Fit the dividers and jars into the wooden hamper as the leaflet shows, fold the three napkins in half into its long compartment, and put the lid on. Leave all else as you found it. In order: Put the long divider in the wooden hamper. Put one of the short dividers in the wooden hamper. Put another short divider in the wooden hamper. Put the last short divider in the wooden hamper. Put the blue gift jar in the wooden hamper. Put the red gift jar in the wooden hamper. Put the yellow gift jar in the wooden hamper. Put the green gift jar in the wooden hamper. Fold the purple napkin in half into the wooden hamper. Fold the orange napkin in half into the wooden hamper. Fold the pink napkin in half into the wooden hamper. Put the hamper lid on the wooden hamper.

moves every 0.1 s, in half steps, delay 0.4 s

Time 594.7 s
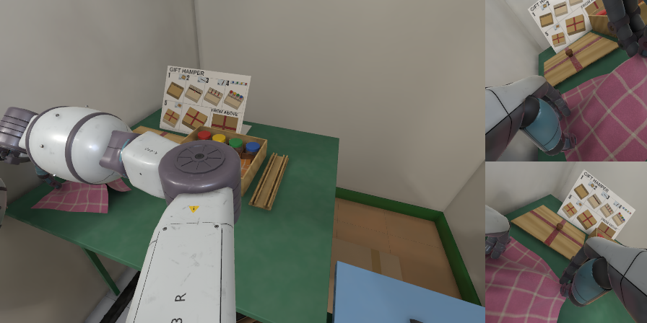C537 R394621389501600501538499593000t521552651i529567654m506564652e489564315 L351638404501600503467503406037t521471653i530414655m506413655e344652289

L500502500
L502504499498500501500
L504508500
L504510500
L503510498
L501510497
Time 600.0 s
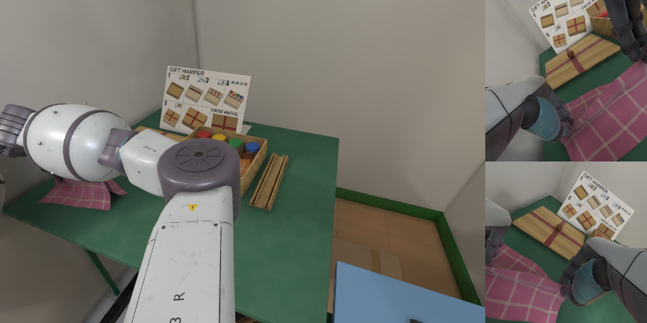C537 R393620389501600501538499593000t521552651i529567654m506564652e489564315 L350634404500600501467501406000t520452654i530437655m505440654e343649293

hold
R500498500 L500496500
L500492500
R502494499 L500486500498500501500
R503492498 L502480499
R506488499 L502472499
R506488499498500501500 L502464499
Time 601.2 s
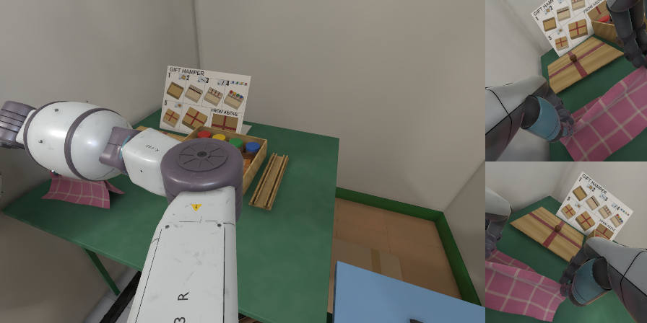C537 R394618389501600501538499593000t521552651i529567654m506564652e490564315 L350627404500600500467500406000t520452654i530437655m505440654e342646296

R536470494 L533454497499502498500e463464512
R543470492 L543462494500504500500e463466507
R550472490498498501500e552468494 L551468492e469470506
R554476490e555456492 L555474492e472474504
R556478489e557460491 L555478492501502497500e472474504
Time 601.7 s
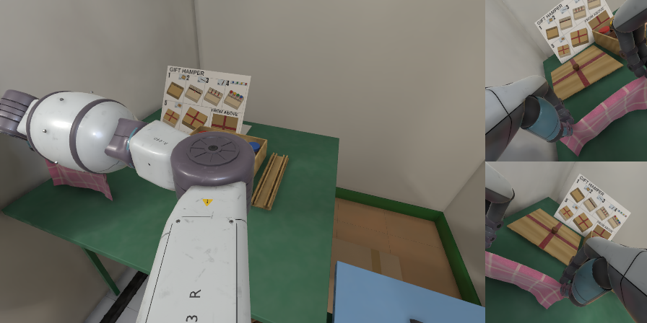C537 R398612388500600500537500593000t521552651i529567654m506564652e494561315 L353613404499600500466500406000t520452654i530437655m505440654e338638302

R557482486 L556484489e474474503
R557486486 L557488486e474474503
R557490486 L559490487e479476503
R558494485 L559492487499502498500e496486509
R558494485499502498500 L559494487
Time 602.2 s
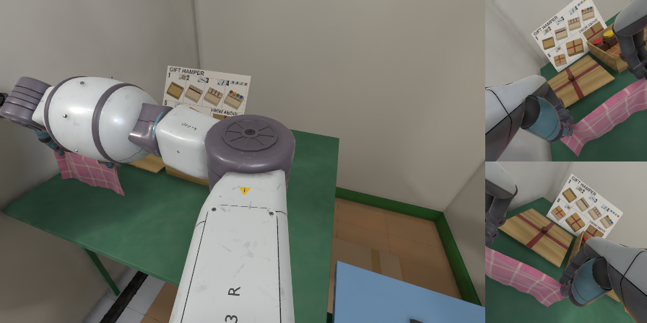C537 R410605386500600500536500593000t521552651i529567654m506564652e507553314 L366606403499600500464500407000t520452654i530437655m505440654e330631304

R558496485 L559496487
R558496485 L559496487e509494511
R559494487 L558496485e496482509
R558494485 L558494485e502484512
R558494485 L558494485
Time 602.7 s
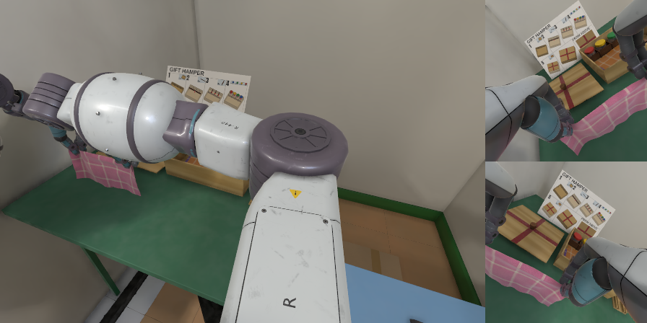C537 R425603383500600500537500593000t521552651i529567654m506564652e522551311 L380603400499600500463499407000t520452654i530437655m505440654e328626306

R558496485 L559496487
R559494487 L558496488
R555496487 L555494487e514490517
R552494487 L550494488e497476515
R544496489 L544496489e501480513
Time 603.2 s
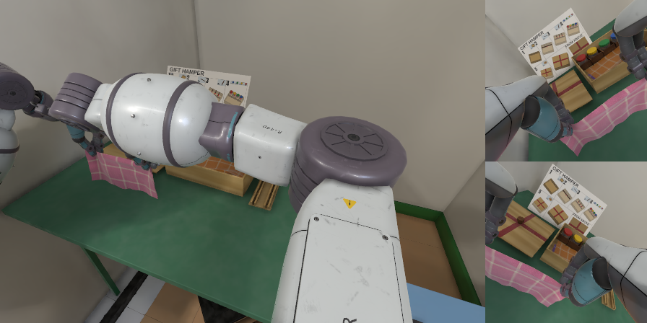C537 R439601379500600500537500593000t521552651i529567654m506564652e535551307 L395602397500600500463500407000t520452654i530437655m505440654e330624310

R538496490 L538496490
R530498492 L533498493
R525498495 L525498495500502500500
R516498496 L517498497
R510500497 L508498498
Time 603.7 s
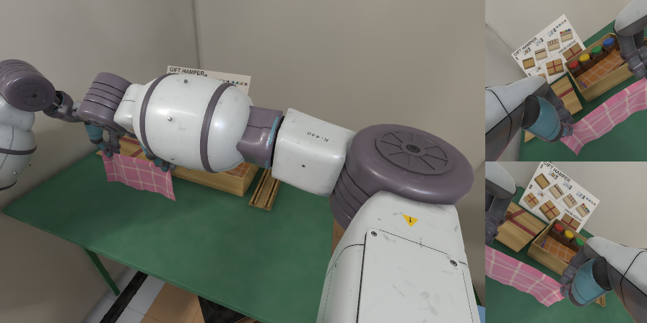C537 R453600376500600500537500593000t521552651i529567654m506564652e548550301 L408601394499600500463500407000t520452654i530437655m505440654e334621314

R503500498 L503500498
hold
hold
hold
hold
